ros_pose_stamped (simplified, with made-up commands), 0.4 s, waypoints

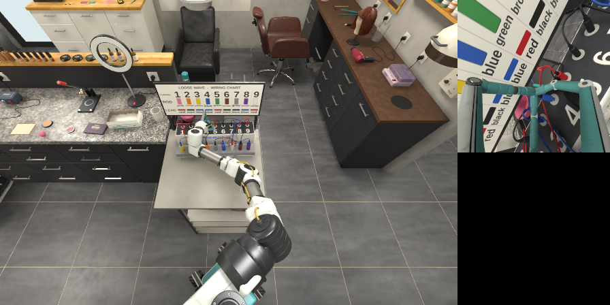R 796 -545 1046, 56 -69 -45, -31 33 -89, 0, tips 0 -2 166, 2 5 169, -8 6 167. Base. Head -42 57. Camera 28 -55 2043, 40 -35 -85, -66 -75 0
pose: {position: {x: 0.7961, y: -0.5448, z: 1.0456}, orientation: {x: -0.296, y: 0.800, z: -0.495, w: 0.165}}
gripper: {position: 0.0000}
thumb: {thumb_x: 0.0000, thumb_y: -0.0020, thumb_z: 0.1658}
index: {index_x: 0.0017, index_y: 0.0046, index_z: 0.1691}
middle: {middle_x: -0.0077, middle_y: 0.0056, middle_z: 0.1667}
base: {forward: 0.0000, left: 0.0000, turn_left: 0.000}
head: {pan: -0.725, tilt: 1.003}

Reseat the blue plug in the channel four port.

pose: {position: {x: 0.7980, y: -0.5454, z: 1.0403}, orientation: {x: -0.296, y: 0.800, z: -0.495, w: 0.165}}
thumb: {thumb_x: 0.0000, thumb_y: 0.0040, thumb_z: 0.1625}
index: {index_x: -0.0065, index_y: -0.0037, index_z: 0.1618}
middle: {middle_x: -0.0016, middle_y: 0.0012, middle_z: 0.1626}
base: {forward: 0.0001, left: 0.0000, turn_left: 0.000}
head: {pan: -0.723, tilt: 1.003}
